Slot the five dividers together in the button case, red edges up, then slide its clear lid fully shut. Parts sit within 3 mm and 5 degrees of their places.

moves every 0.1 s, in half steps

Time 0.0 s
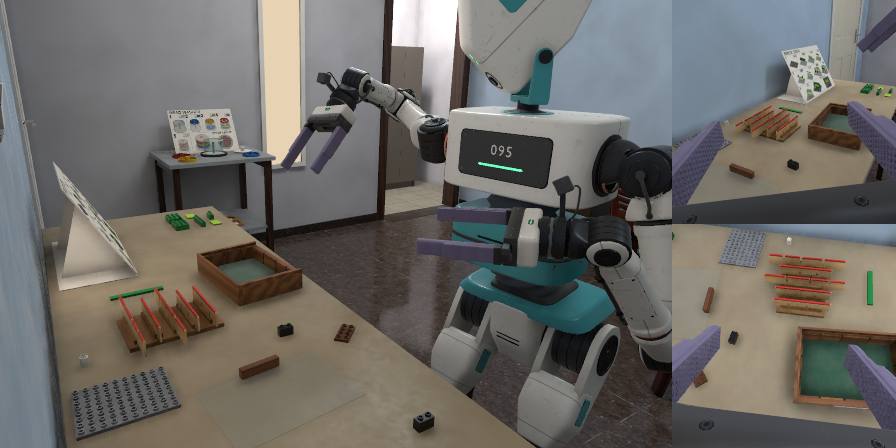C518 R479563534450573454441511580128e549532628 L542570447409507540539488591128e651621438

hold
R500494500 L500494500
R500480500e500482500 L500480500e498482499
R500464500e500464500 L500464500e500464500
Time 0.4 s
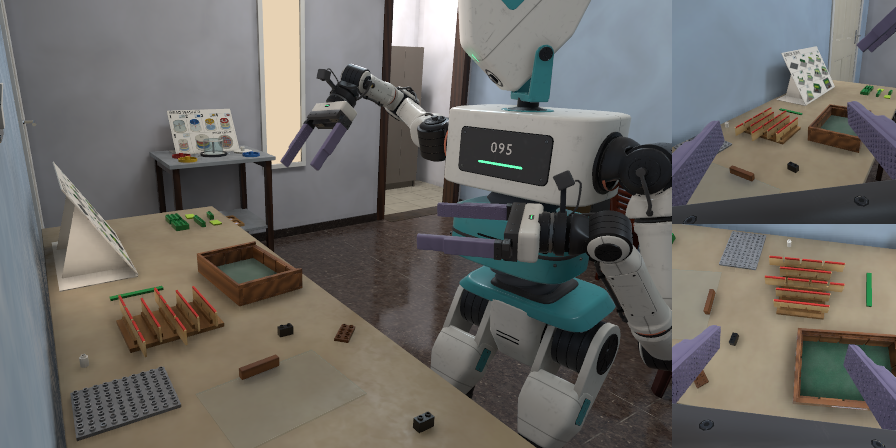C518 R479560534450573454441511580128e549531628 L542567447409507540539488591128e650620438

R500456500e500456500 L500456500e500456500
R500458500e500458500 L500458500e500458500
R500468500e502462501 L500468500e506462506
Re502478501 L500484500e506478506
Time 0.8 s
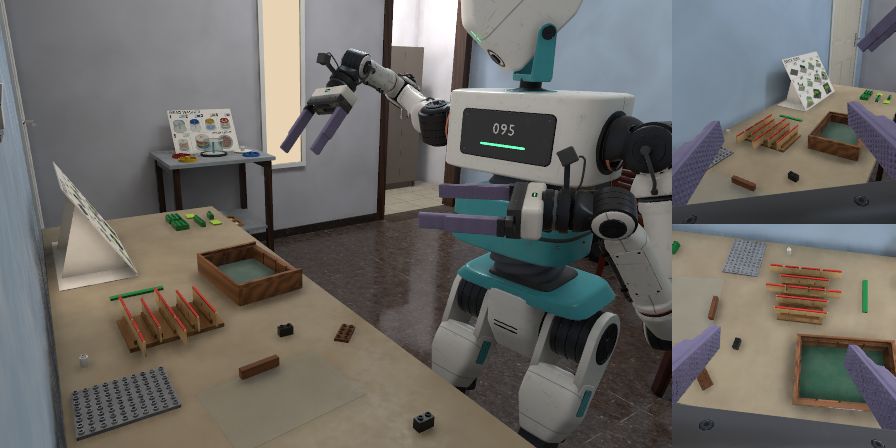C518 R479552534450573454441511580128e549521628 L542559447409507540539488591128e650611438

hold
R500500500 L500500500
hold
hold
hold
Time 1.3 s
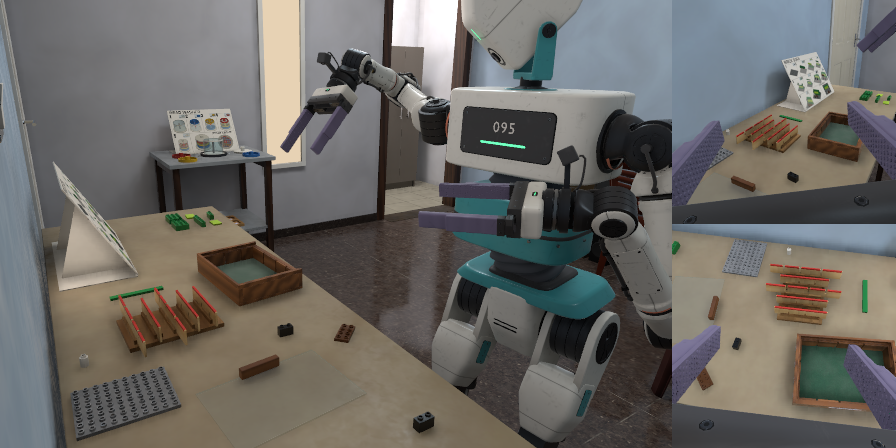C518 R479552534450573454441511580128e550521628 L542559447409507540539488591128e651610439

B500500495
B500500486
B500500475
L499500502 B500500465
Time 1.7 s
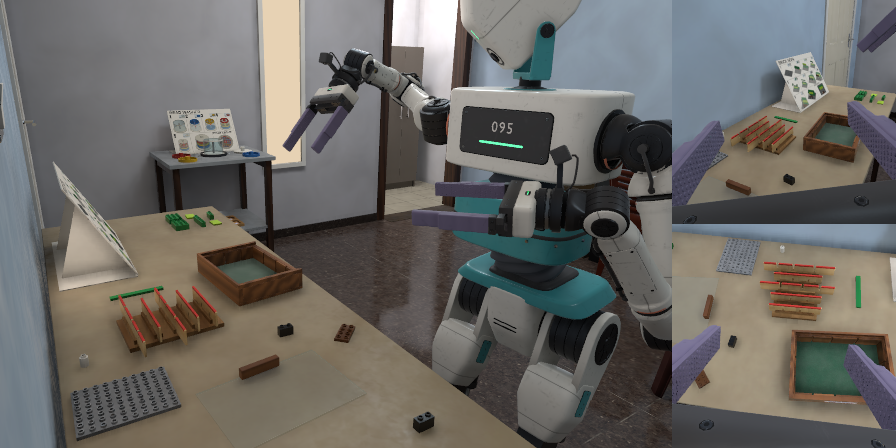C518 R480552539448573456445511583128e554521630 L539559450411507544543488589128e648610437

R499500502 B500500456
B500500447
B500500439
R502500501 B500500433
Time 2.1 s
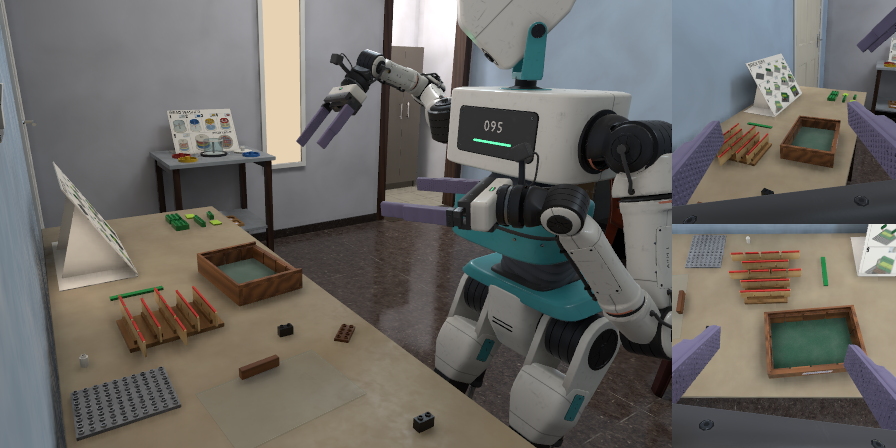C518 R485552560442573464458511590128e573521638 L530559463419507558557488582128e635610432

L499500502 B500500428
B500500424
B499500422
B499500422
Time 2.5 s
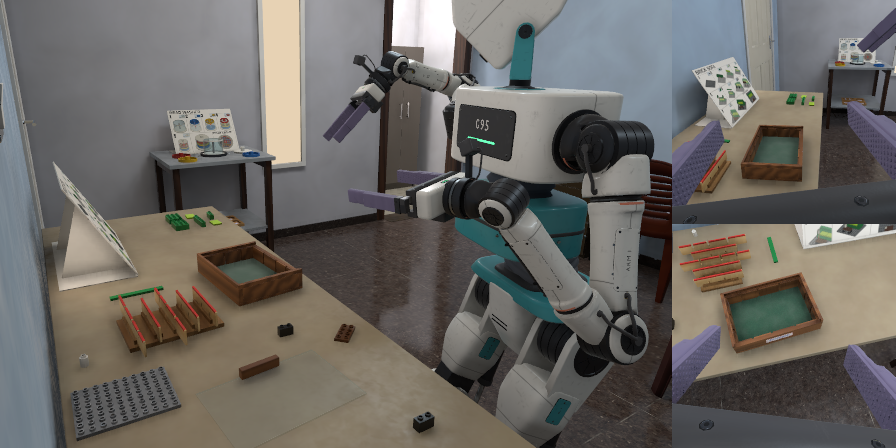C518 R499552588435573478480511597128e603521644 L520559483434507575574488566128e615610430

R502498501 B500500422
B500500424
B500500428
R500500500 B500500434
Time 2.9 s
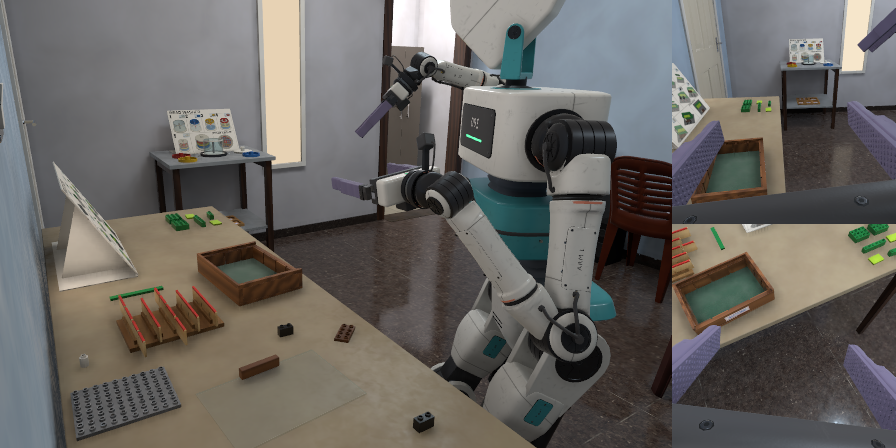C518 R519552612432573494503511599128e633521642 L515559505453507588587488548128e596610431

B500500441
B500500448
L501500498 B500500457
R498500499 B500500466
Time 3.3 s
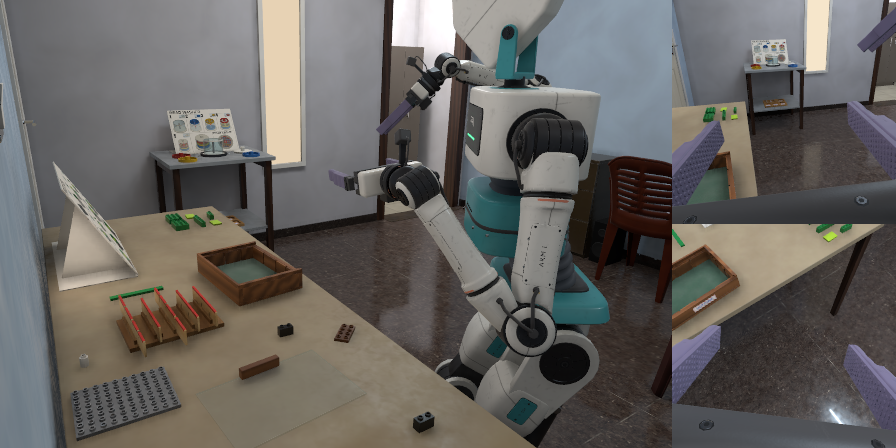C518 R536552626432573505519511598128e653521637 L515559521468507594594488533128e582610435

L499500497 B500500476
B500500487
R498500499 B503500493
B514500487
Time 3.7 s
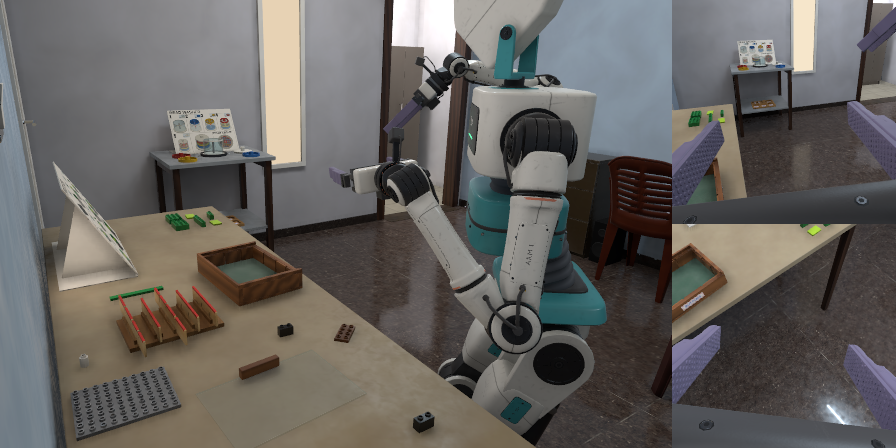C518 R541551629432573508524511597128e658521636 L515559525472507596595488529128e578610436

B529499473
R496504502 B543498459
B552498450
B555498448
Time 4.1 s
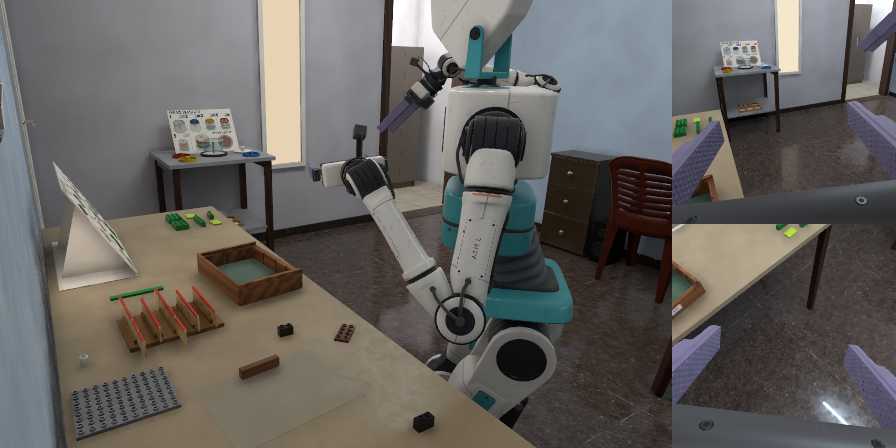C518 R538552641434573516534511593128e655521633 L500559540483507598598488518128e553610444

R500500500 B552498451
B543498459
B530499471
B513500486
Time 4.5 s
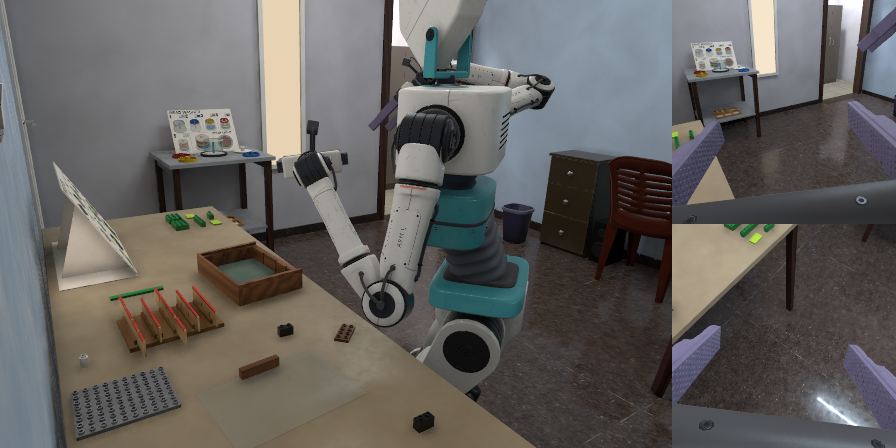C518 R535552654436573524546511588128e651521632 L485559559496507600599487505128e526610457

R502498497
R502498497
hold
hold
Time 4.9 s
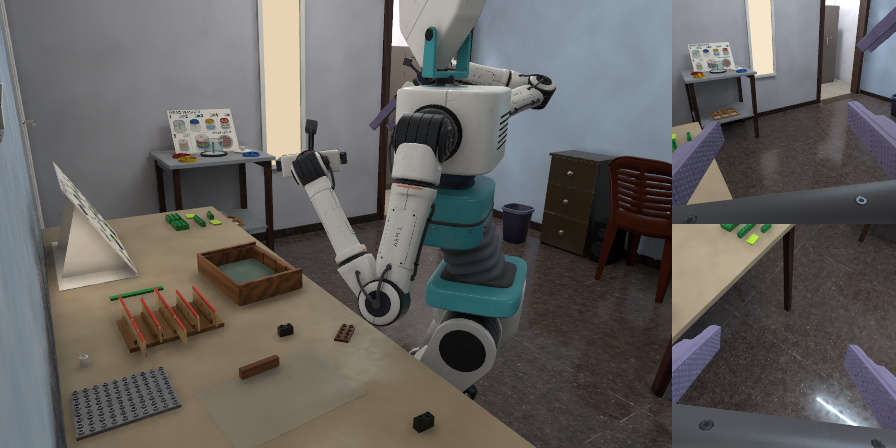C518 R535552654436573524546511588128e651521631 L486559559496507600599488505128e525610457

hold
hold
L475520499493498500493
L447542495486494500481
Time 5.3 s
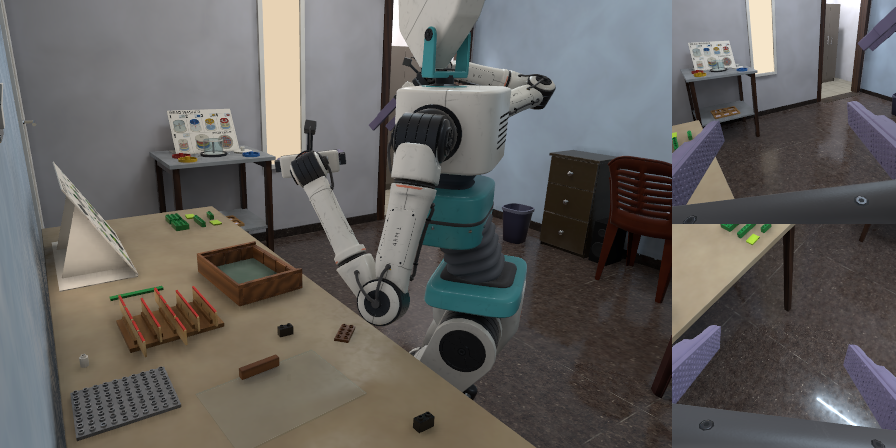C518 R535552654436573524546511588128e651521632 L483561559496509599599488506128e524609457

L424558490480492502500
L412568485477490502467
L408570481476490501500
L407568475474490500488
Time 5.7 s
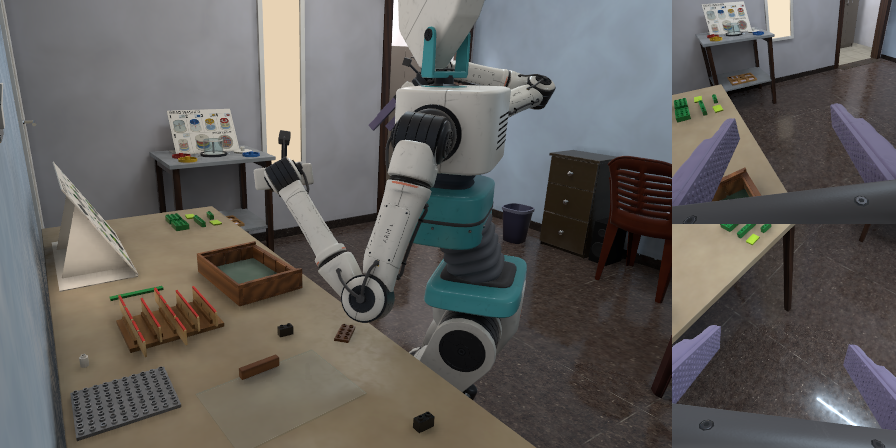C518 R535552654436573524546511588128e651521631 L468573557490523597599490513095e516606453

L407566468474488500500e461482490
L407562461476488501487e465482492
L408558454477488500500
L410556448475488499488
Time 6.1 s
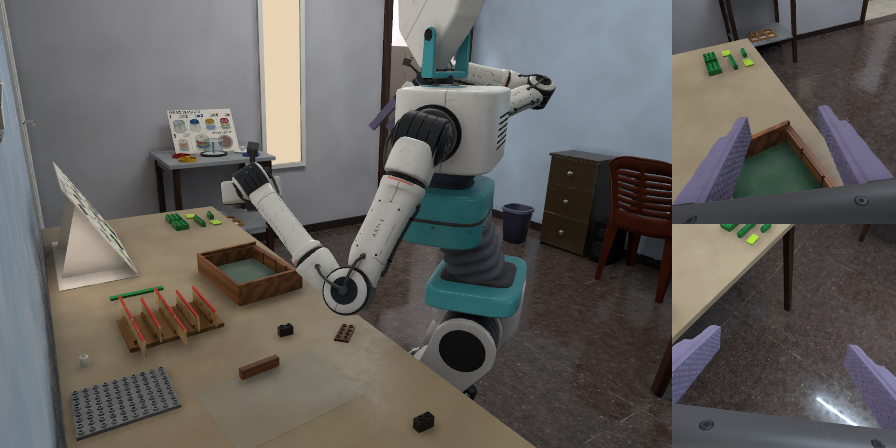C518 R535552654436573525546511588128e651521631 L445588548482542589597494523070e508602451

L412552440475486499500
L413548436478486498487
L417544429478486498500e471474486
L422540425478486498488e471474489
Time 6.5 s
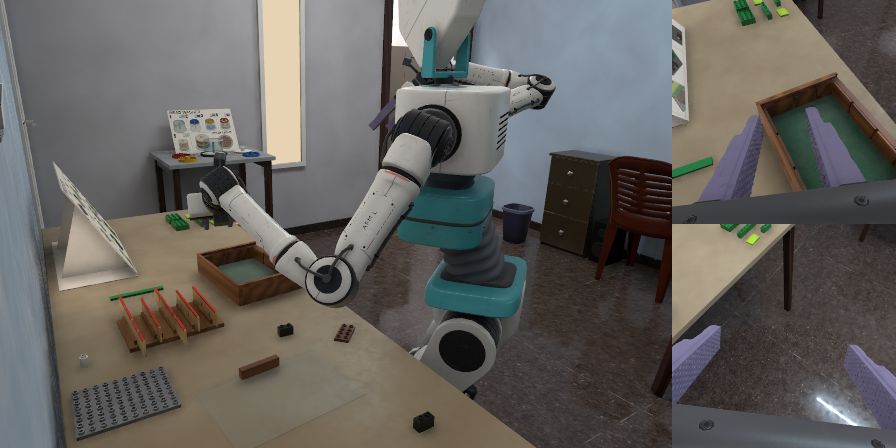C518 R535552654436573524546511588128e651521631 L426599534475557578594496533045e500596447

L425536420479486496500e472472485
L426532414480486494492e470470484
L431528410480486494500e473468483
L436524406482486496500e476466482
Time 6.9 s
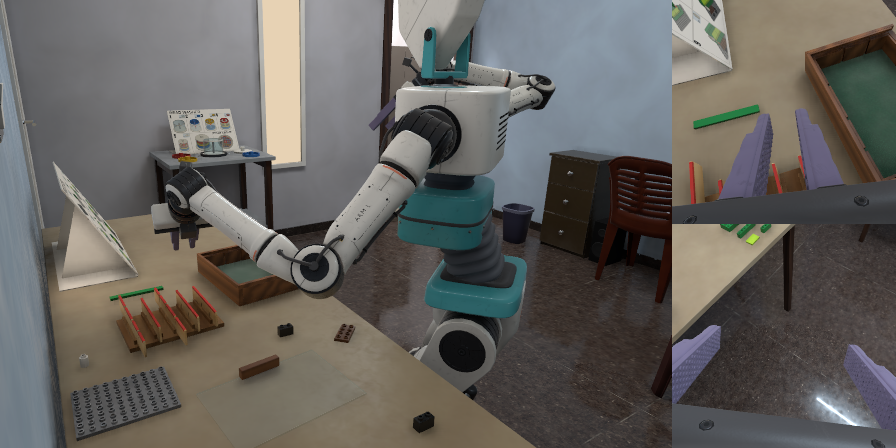C518 R535552654436573525546511588128e651521632 L412605518471567568591498541025e494589444

L441522402482486496500e478466482
L446518398483484494500e478466482
L453516398484484492500e480466483
L460518402486486492497e482470487
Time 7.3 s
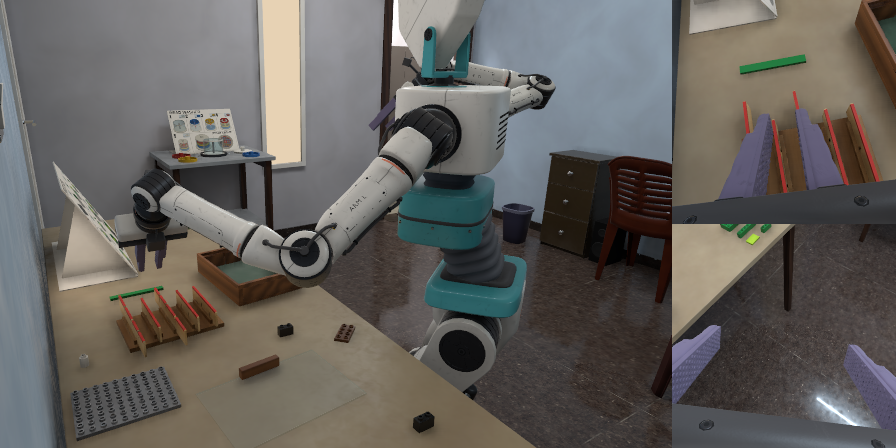C518 R535552654436573524546511588128e651521631 L398610493468578554586500552025e489582440

L473532429490490494500
L487544461492494497500
L494532487
L499512497
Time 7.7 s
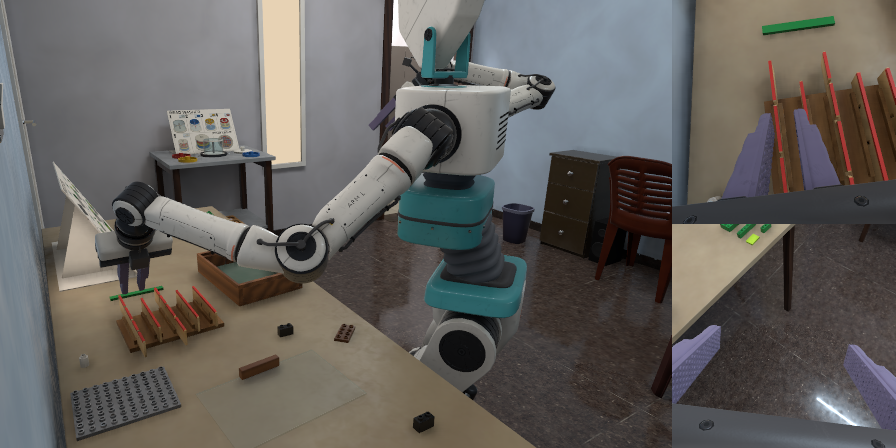C518 R535552654436573525546511588128e651521631 L394617483468582548583500556022e488580439

hold
hold
hold
hold
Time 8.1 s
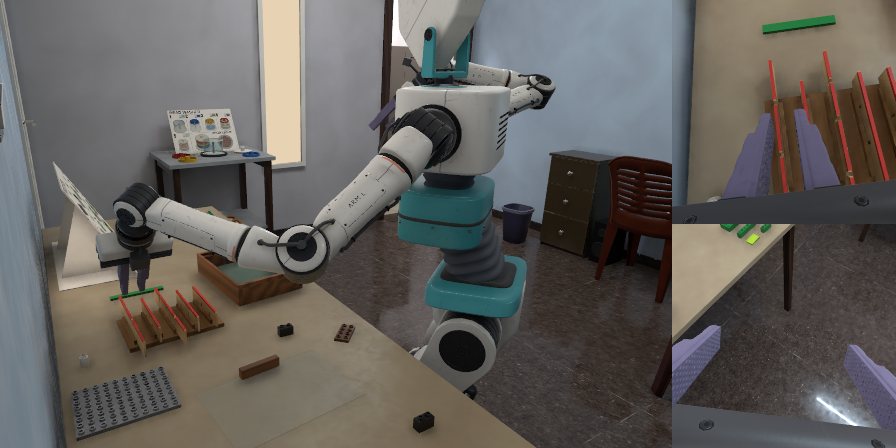C518 R535552654436573524546511588128e651521631 L394618483468582548583500556022e488580439

L491520499500498500500
L485542498
L485558498
L489564495
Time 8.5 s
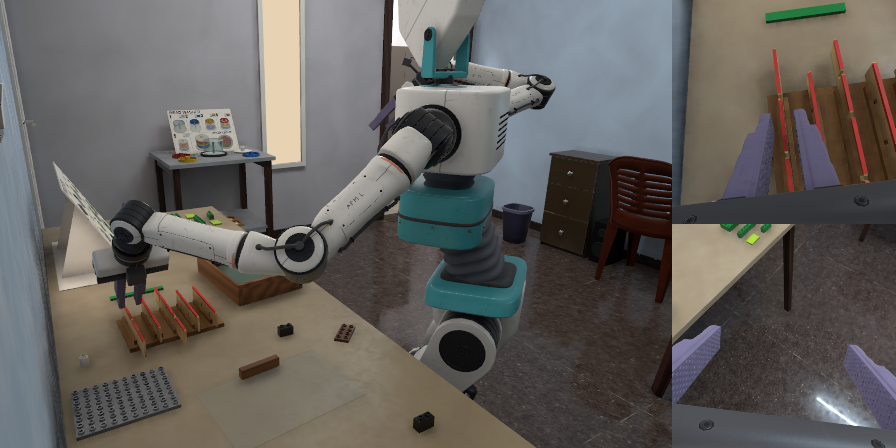C518 R535552654436573524546511588128e651521632 L392627482467582548583500556022e488581441

L495558497
L498544499
L500524500500498500500
L500508500
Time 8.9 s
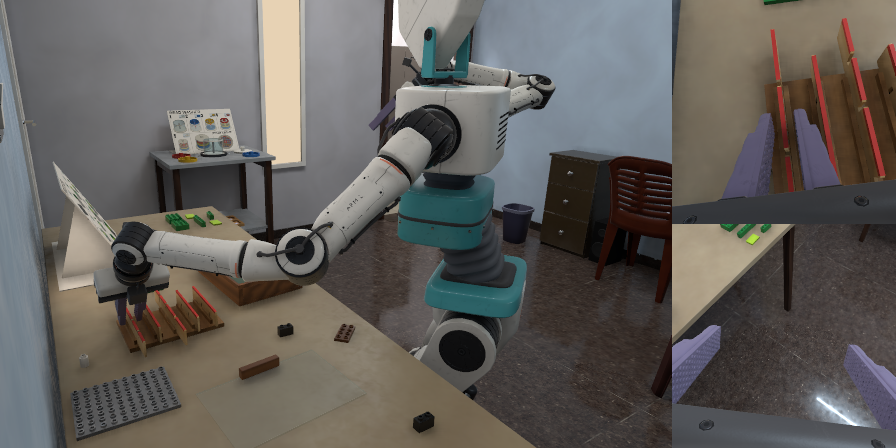C518 R535552654436573524546511588128e651521632 L391635482467582548582500557022e488583443

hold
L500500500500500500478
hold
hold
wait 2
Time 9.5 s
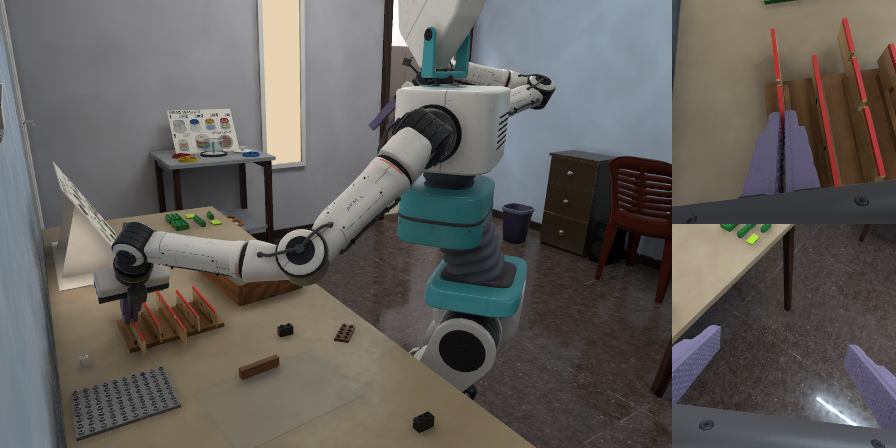C518 R535552654436573524546511588128e651521631 L391635482467582548582500557003e488583443

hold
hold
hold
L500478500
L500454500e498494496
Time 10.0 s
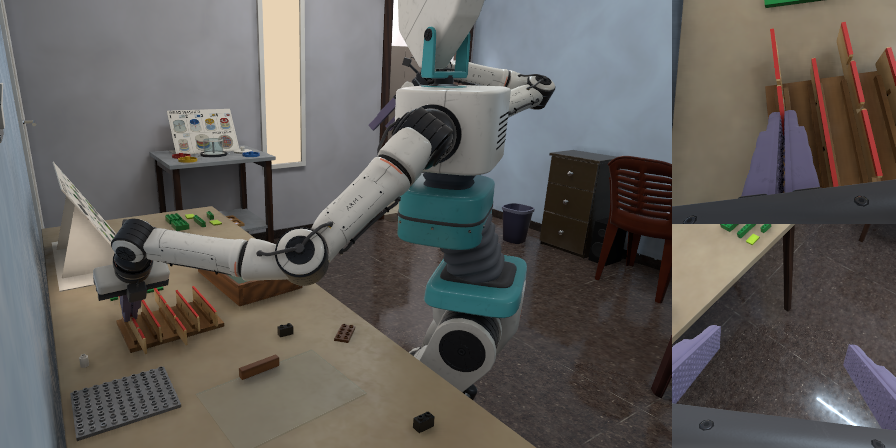C518 R535552654436573524546511588128e651521632 L391632482467582548582500557003e488583443

L502428504
L508416514
L526436542500500500500
L545468571
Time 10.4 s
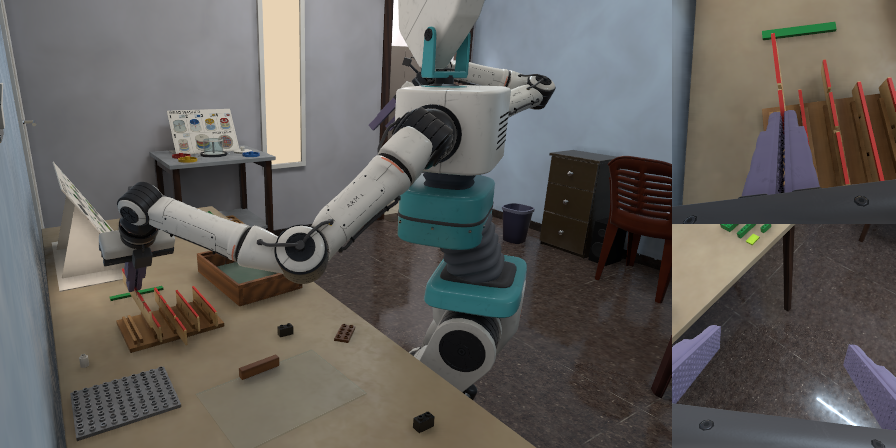C518 R535552654436573525546511588128e651521632 L395618488466582547582500558003e488581441

L556488587e524532508
L557494590500498500500e521534515
L557498590e517530518
L557498590e514526523
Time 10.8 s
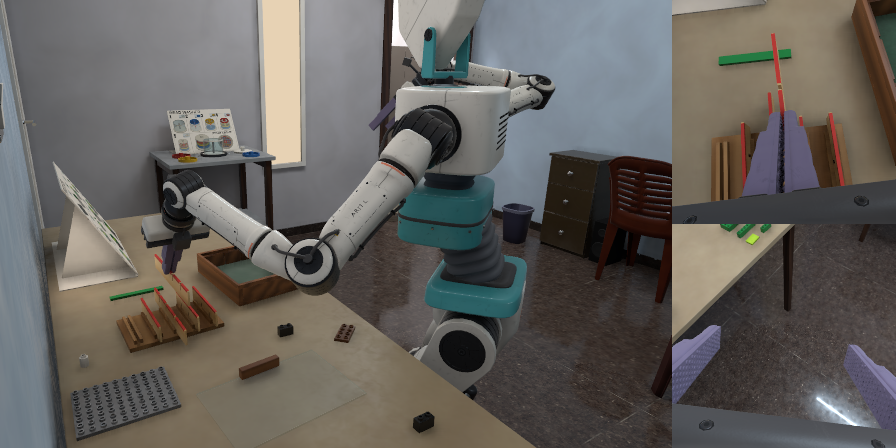C518 R535552654436573525546511588128e651521632 L407616508466582546581501559002e492587443

L558498588501500498500e511524528
L556498587501498498500e508524533
L555498589
L557498590
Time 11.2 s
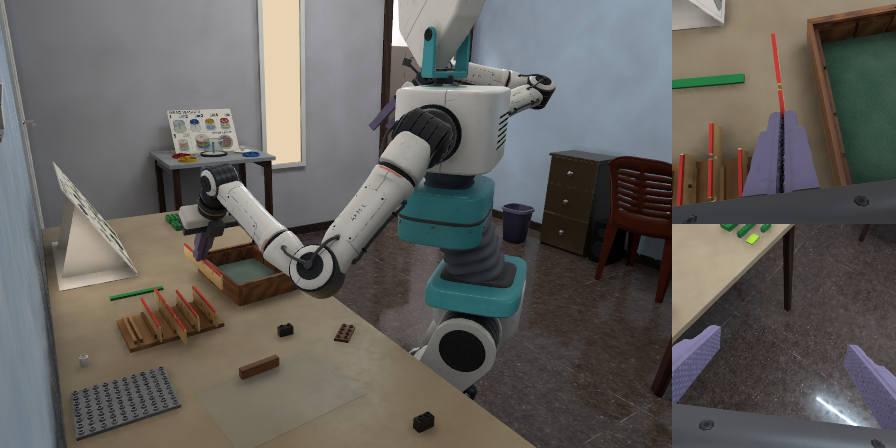C518 R535552654436573525546511588128e651521632 L418616525465582546580500560002e494592450

L557496590
L557496590503498499500e505522553
L555498589e506522558
L554502583e506518555
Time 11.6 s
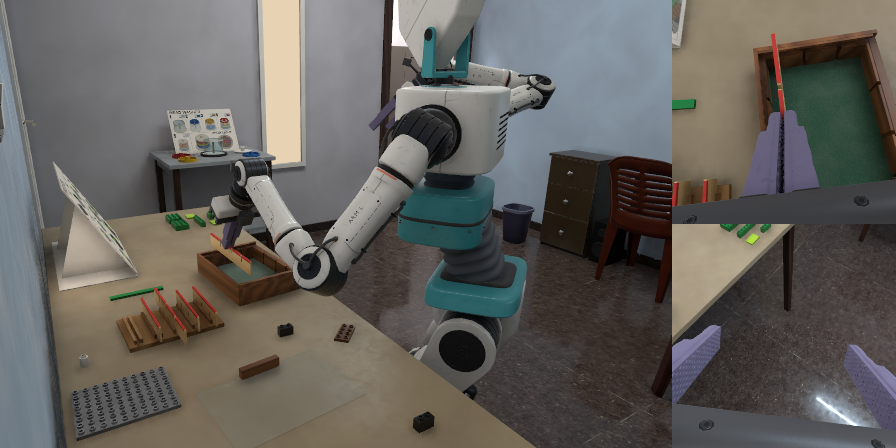C518 R535552654436573525546511588128e651521632 L432615547465581546580500561002e495597461

L538516559500500500500
L523530535
L510526514
hold
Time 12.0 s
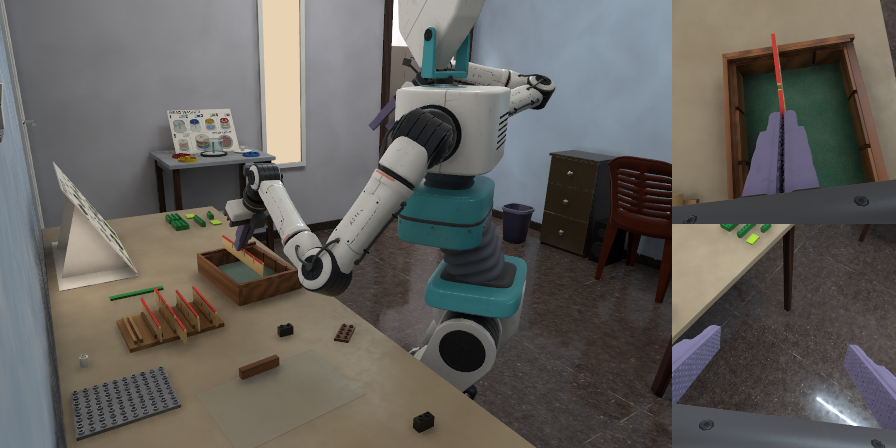C518 R535552654436573524546511588128e651521632 L437620553465581546580500561002e497599466

L500500500
hold
L500500500499500502500
L500496500493500507500
L500494500489500514500
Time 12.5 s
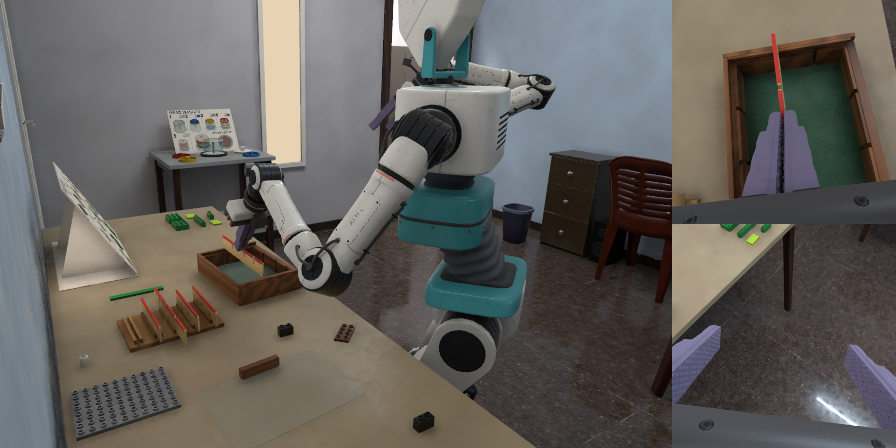C518 R535552654436573524546511588128e651521632 L437620553463582545580503560002e497599466

L499490502485500521500e488490500
L502490501481498526500e479484496
L502488501480500528500e470476495
L501488503479500527500e446450485
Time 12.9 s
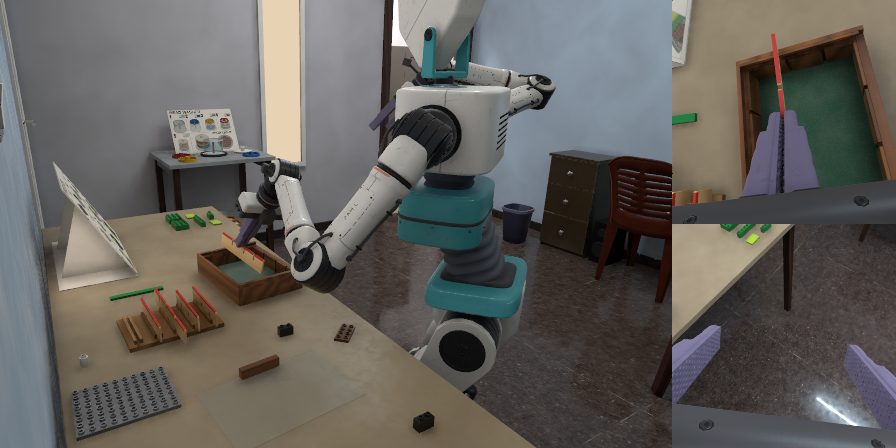C518 R535552654436573525546511588128e651521631 L437618554450579535577522560002e493596466

L502490501482500522500e433432482
L499494497488500516500e443438486
hold
Le489486498
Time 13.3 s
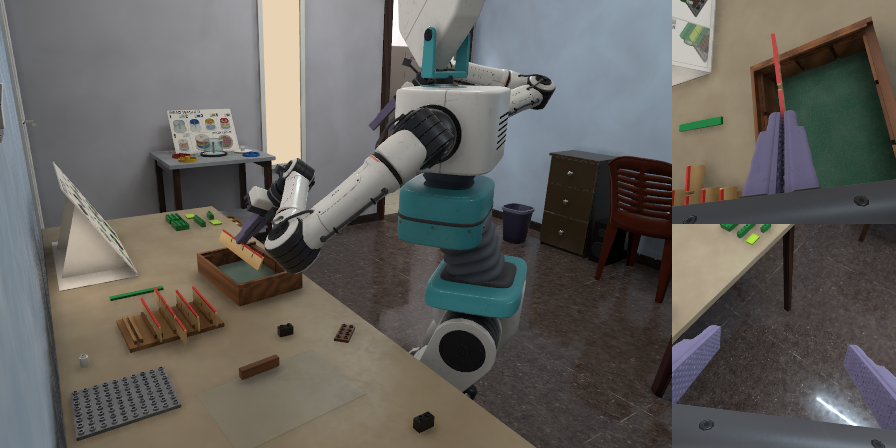C518 R535552654436573525546511588128e651521631 L437616554438574526572541556002e482585463

hold
hold
hold
hold
L503502499
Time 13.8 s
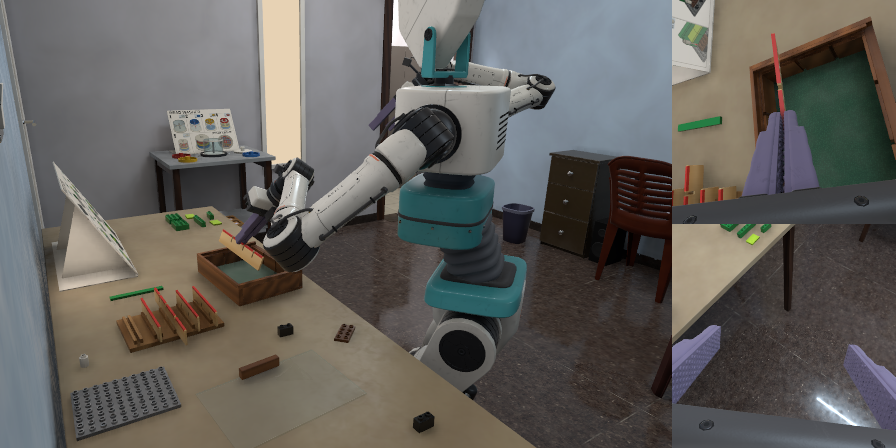C518 R535552654436573524546511588128e651521631 L437616554439574526573540556002e481584463

hold
L501500498499500502500
hold
hold
hold
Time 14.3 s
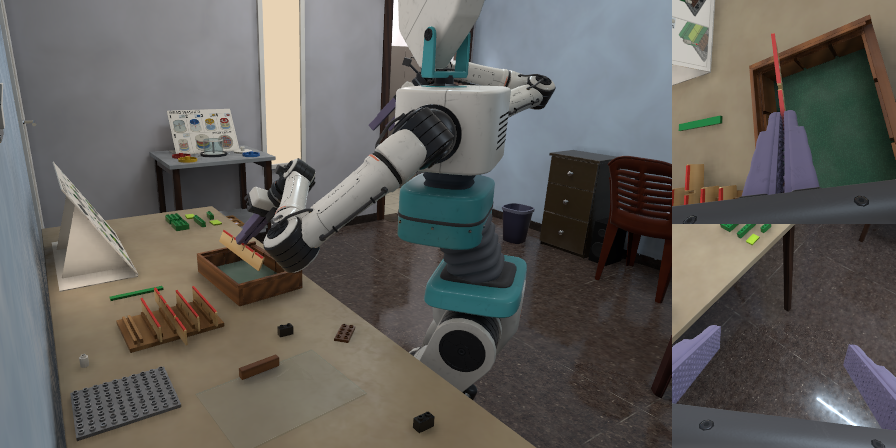C518 R535552654436573524546511588128e651521631 L437616553438574526572541556002e481584463

L499502502505500492500
L499506502511500483500
L498510499515500476500
L498510499517500473500
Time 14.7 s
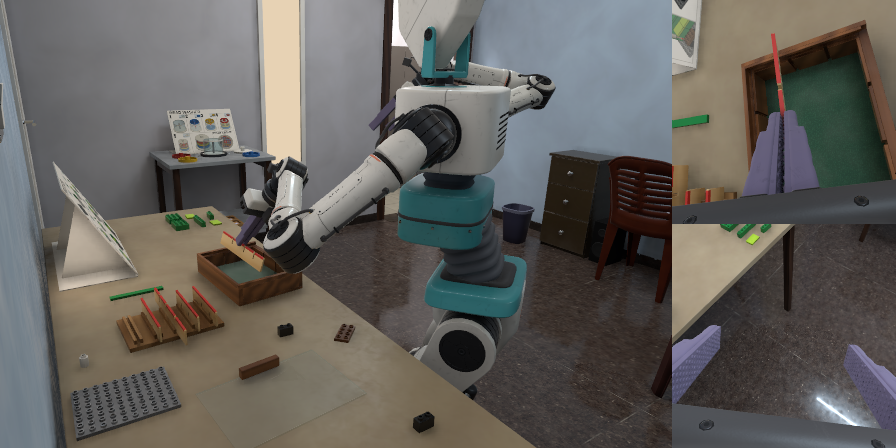C518 R535552654436573524546511588128e651521631 L437617554445578530575532558002e482584461

L498510499518500471500
L497508501518498471500
L497506501517498477500
L500504500512500484500
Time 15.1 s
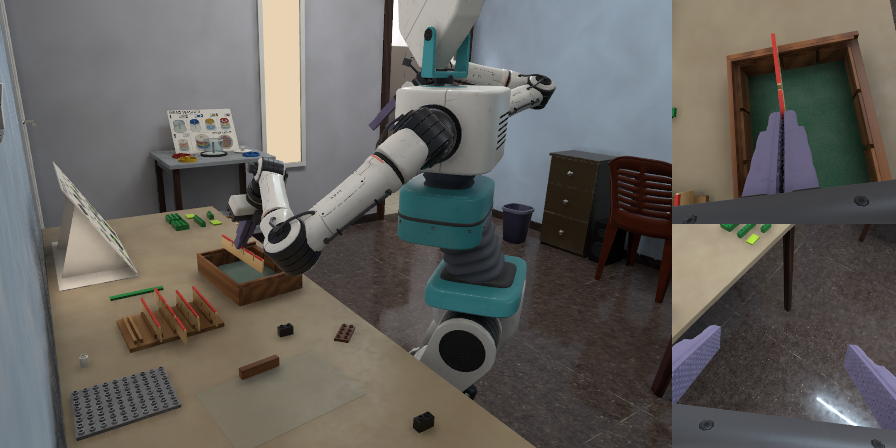C518 R535552654436573524546511588128e651521631 L437619554463583542579505561002e483583456

L500502500505500492500
hold
hold
hold
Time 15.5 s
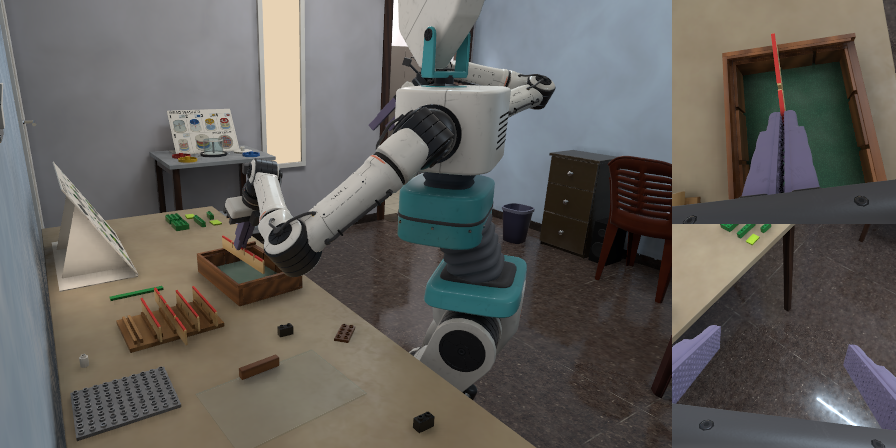C518 R535552654436573524546511588128e651521631 L437619554466583543579500561002e483583456

L500506500503500502500
L501512503506500506500
L503512499
L505506496500500500500
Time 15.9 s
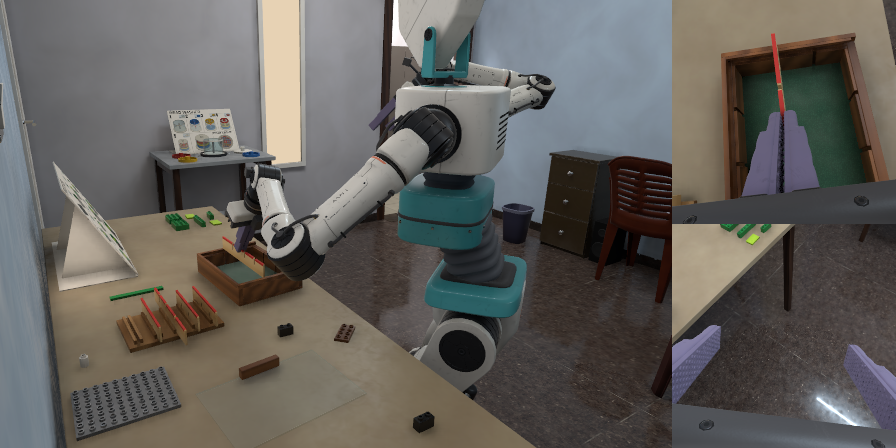C518 R535552654436573524546511588128e651521631 L437621554464581546579501561002e484585454

L502508497497500498500
L500512500495500497500
L501514503
L499510502498500499500
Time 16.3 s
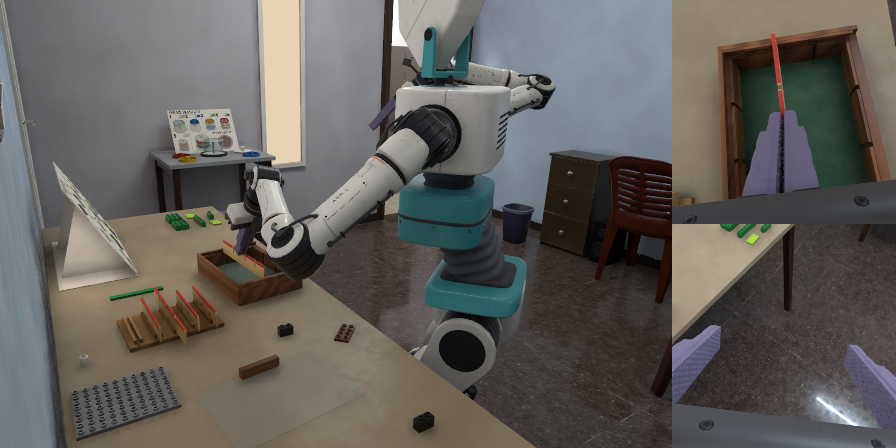C518 R535552654436573524546511588128e651521632 L437624554465583544579501561002e484585455

L496506500
L492504497
L492504495
L493504493
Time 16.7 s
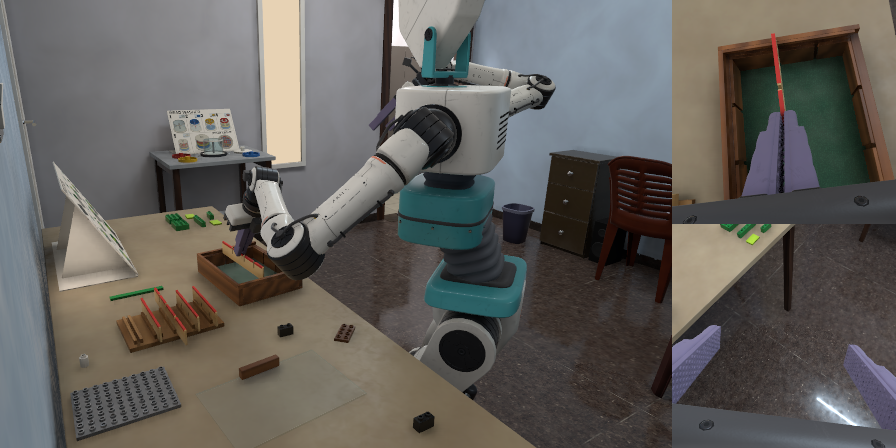C518 R535552654436573524546511588128e651521631 L436624553466583544579501561002e484585455

L498504496
L499502497
L503502499
L504500500
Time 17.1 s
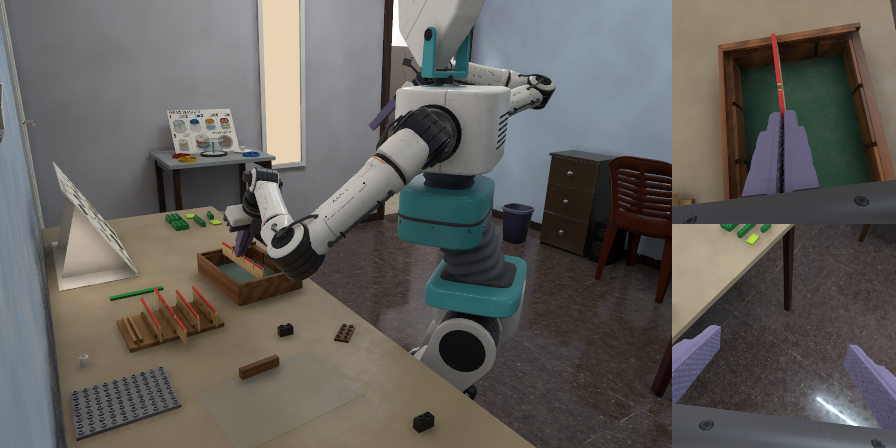C518 R535552654436573524546511588128e651521632 L436624553466583543579501561003e484585455

L507500504
L507502504
L502506501
L498510499
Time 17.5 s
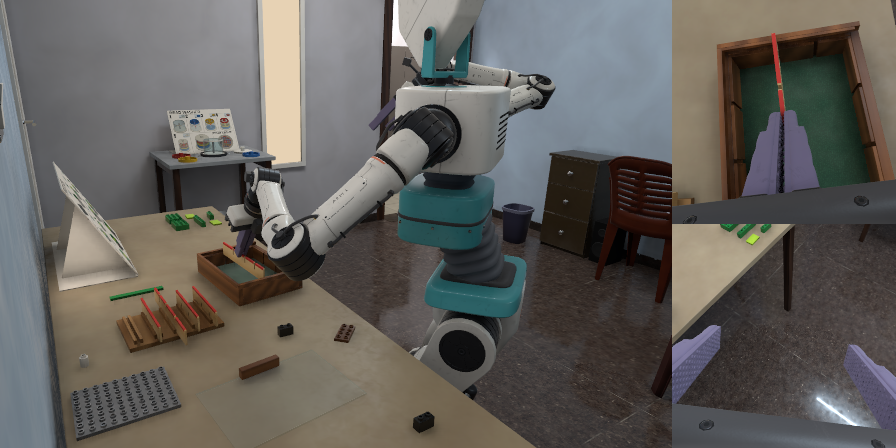C518 R535552654436573524546511588128e651521631 L437625553465583543579502561002e484585455

L498508499
hold
hold
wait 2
L499514502
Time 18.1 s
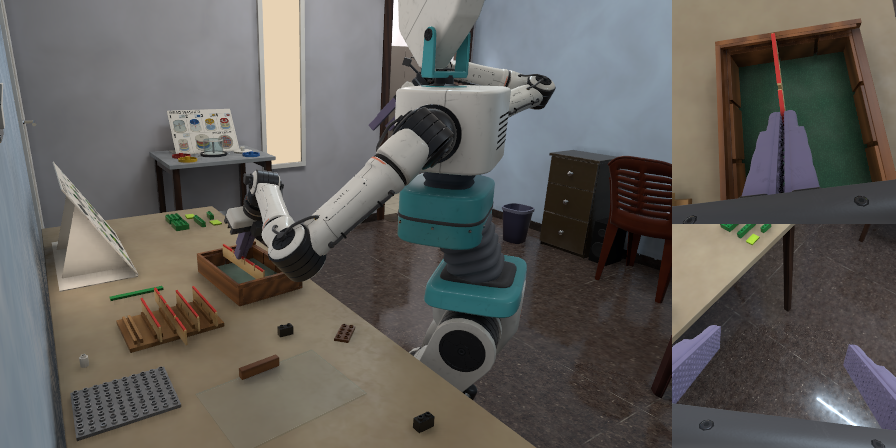C518 R535552654436573524546511588128e651521632 L437626553465583543579501561002e485585455

L497528501
L500534500501500498500
L500530500501500498519
L500518500
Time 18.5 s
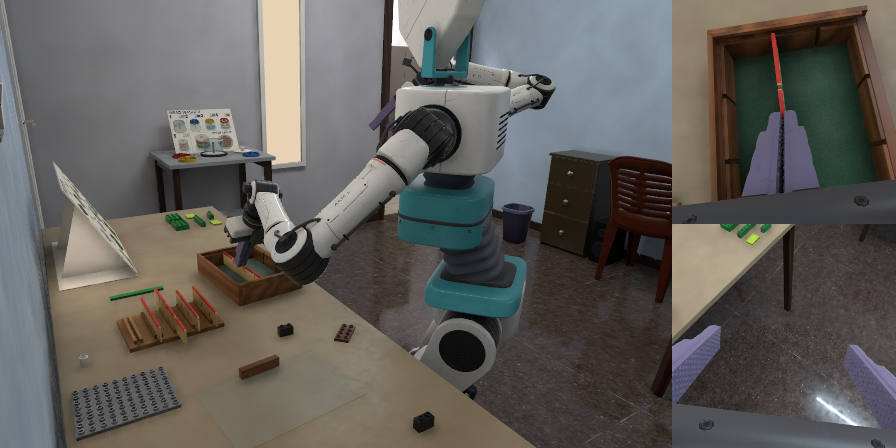C518 R535552654436573524546511588128e651521632 L436632553466583544579500561002e486587455

hold
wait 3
L500500500
hold
hold
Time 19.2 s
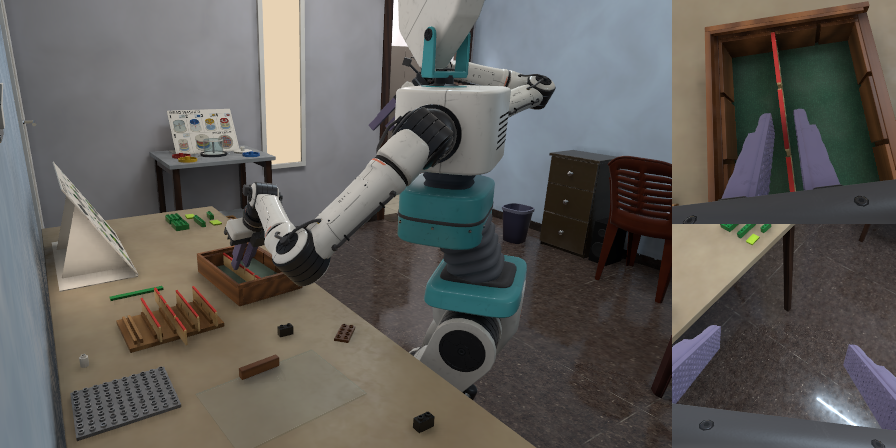C518 R535552654436573524546511588128e651521632 L436633553466583544579500561021e487587455

L500472500
L498442496
L491426480497500498500
L483432459490502494500
